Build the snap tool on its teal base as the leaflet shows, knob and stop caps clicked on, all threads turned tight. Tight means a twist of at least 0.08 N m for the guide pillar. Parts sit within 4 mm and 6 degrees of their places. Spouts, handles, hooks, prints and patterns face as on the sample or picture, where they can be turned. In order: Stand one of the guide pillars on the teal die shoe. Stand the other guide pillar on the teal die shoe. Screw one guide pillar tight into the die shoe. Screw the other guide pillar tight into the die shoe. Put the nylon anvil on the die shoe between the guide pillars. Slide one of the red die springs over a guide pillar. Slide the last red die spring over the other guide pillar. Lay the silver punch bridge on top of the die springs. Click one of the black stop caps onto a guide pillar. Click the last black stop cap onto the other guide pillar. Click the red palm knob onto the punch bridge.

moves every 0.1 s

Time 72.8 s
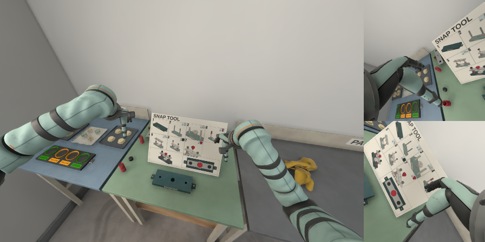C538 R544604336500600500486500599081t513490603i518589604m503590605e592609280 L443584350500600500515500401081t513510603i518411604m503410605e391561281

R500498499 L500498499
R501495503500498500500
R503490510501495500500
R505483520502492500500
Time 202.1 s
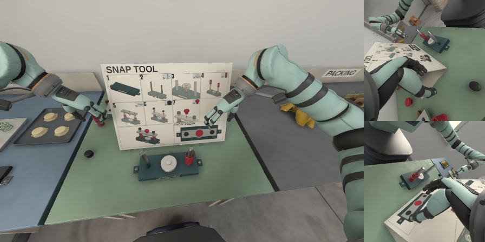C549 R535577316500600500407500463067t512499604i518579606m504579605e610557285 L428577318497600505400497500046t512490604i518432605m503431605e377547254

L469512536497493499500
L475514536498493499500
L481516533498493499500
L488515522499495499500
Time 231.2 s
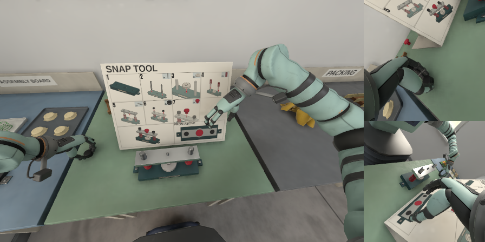C550 R535576316500600500407500463067t512499604i518579606m504579605e610557285 L420605301500600500460500408020t513478604i518445605m503444605e367545222

L506483498499504499500
L519477495499509499500
L532475493499513499500
L539475492499515499500t500492498
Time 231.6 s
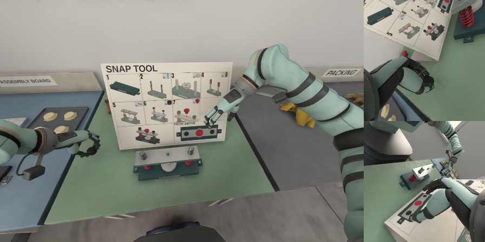C550 R535576316500600500407500463067t512499604i518579606m504579605e610557285 L430595299501600499447499415020t513478604i518445604m503445605e367544224

L542476492498516500500t501490498i499505499
L543475492498516500500t501489497m500504499
L543474493499517500500i499506499
L542473493499517500500m500505498
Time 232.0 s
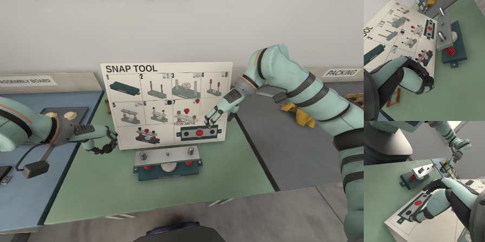C550 R535576316500600500407500463067t512499604i518579606m504579605e610557285 L449585295499600496427497432019t513477604i518445605m503444605e370548238

L542473491500516501500
L542472490501515500500
L541473489502515499500t500491498
L539478488502514498500t500490497
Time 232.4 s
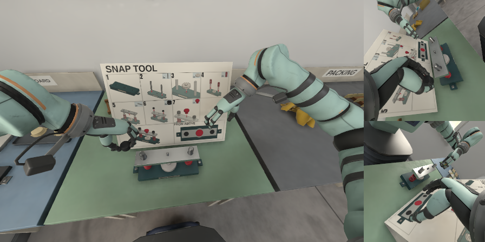C550 R535576316500600500407500463067t512499604i518579606m504579605e610557285 L467573291498600499413498450019t513477604i517445605m503445605e378547256

L535484488502513498500
L524494491501510499500
L513502495500507499500t500491498i500505499m501504499
L504504498t500493499i500504499m501503499e504513504
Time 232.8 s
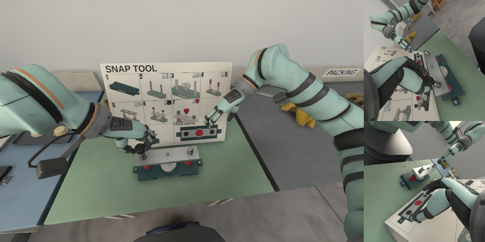C550 R535576316500600500407500463067t512499604i518579606m504579605e610557285 L476572288499600500407499463020t513477604i518445605m503444605e385547265

L500503499e501511501
L499503499501500499500e498506498
L500503499e499504499
L500500499500500500500e500503500
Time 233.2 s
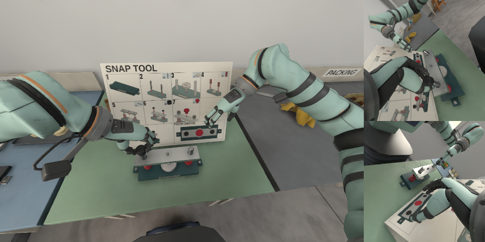C550 R535576316500600500407500463067t512499604i518579606m504579605e610556285 L476574288500600500407500463020t513478605i518445605m504444605e386550265

hold
hold
hold
hold
L499500498
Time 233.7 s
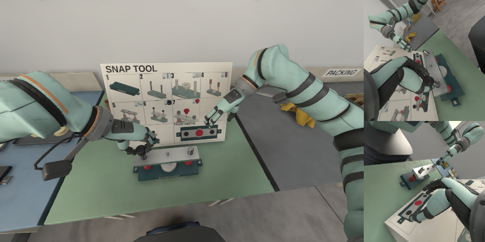C550 R535576316500600500407500463067t512499604i518579606m504579605e610557285 L476574288500600500407500463020t513478605i518445605m504444605e386550265

L499501498
L500502498
L500503499
L500503499
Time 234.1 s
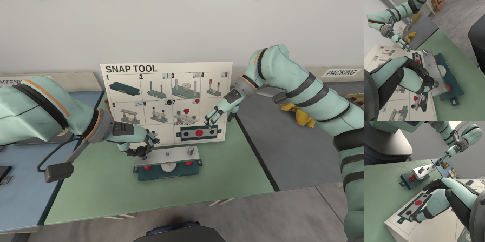C550 R535576316500600500407500463067t512499604i518579606m504579605e610557285 L476575288500600500407500463020t513478605i518445605m504444605e385551265

L500503499
L500504499
L500503499
L500501499
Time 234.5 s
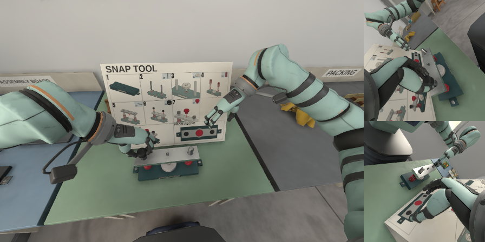C550 R535576316500600500407500463067t512499604i518579606m504579605e610557285 L476577288500600500407500463020t513478605i518445605m504444605e385553264

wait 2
Lt500494498i500503499m500502499
Lt500498500i500501500m500501500
Lt500501500i500499500m500499500
L499499498t500501500i500499500m500499500
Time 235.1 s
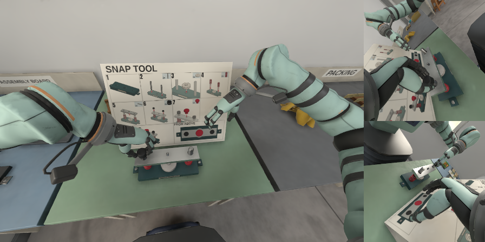C550 R535576316500600500407500463067t512499604i518579606m504579605e610557285 L476577288500600500407500463022t513479605i518445605m504444605e385553264

Lt500502500i500498500m500498500
L500499499t500502500i500497500m500497500
Lt500503500i500497500m500497500
Lt500502500
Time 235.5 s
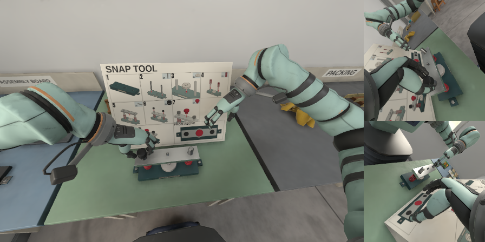C550 R535576316500600500407500463067t512499604i518579606m504579605e610557285 L476578288500600500407500463027t513481605i518442605m504441605e385553264

Lt500501500i500498500
hold
L500498499
L500494499
L500490499t500496500i500503500m500503500
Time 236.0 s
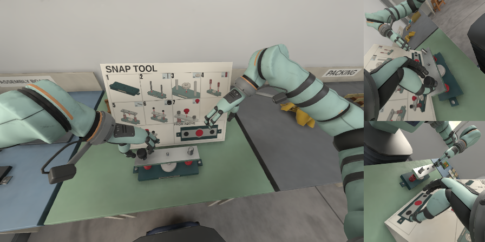C550 R535576316500600500407500463067t512499604i518579606m504579605e610557285 L476576288500600500407500463029t513482605i518440605m504440605e385552264

L499490499t500490500i500508500m500509500
L499492500t500495500i500505500m500504500
Lt500494498i500503499m500502499
L500497499t500498500i500502500m500503500
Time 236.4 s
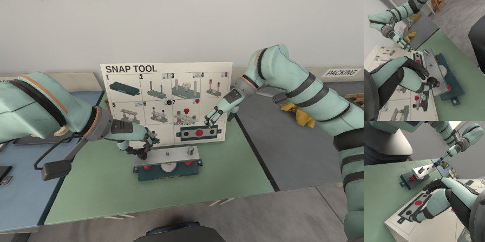C550 R535576316500600500407500463067t512499604i518579606m504579605e610557285 L476574288500600500407500463016t513474604i518446605m504445605e385550265

L500498499t500497500i500504500m500505500
hold
Lt500496500i500505500m500505500
Lt500496500i500504500m500505500
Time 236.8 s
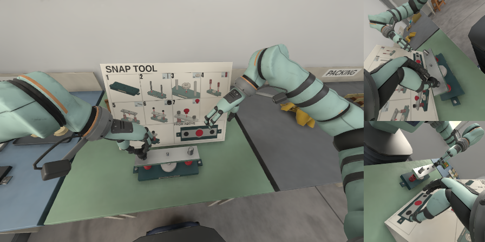C550 R535576316500600500407500463067t512499604i518579606m504579605e610557285 L476574288500600500407500463007t513471604i518451605m504451605e385550265

Lt500496500i500505500m500505500
Lt500496500i500505500m500505500
Lt500496500i500505500m500504500
Lt500496500i500504500m500503500
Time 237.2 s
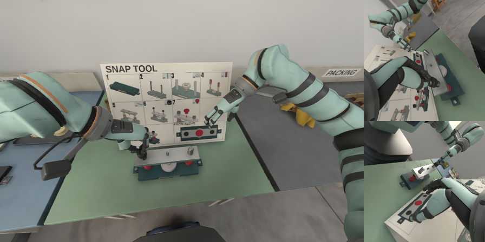C550 R535576316500600500407500463067t512499604i518579606m504579605e610557285 L476574288500600500407500463000t513467605i518456606m504457606e385550265

Lt500499499i500502499
L500501499t500494498i499505498m500503499
L500504499t501490496i499507497m500504498
L500504499t501491497m500503498
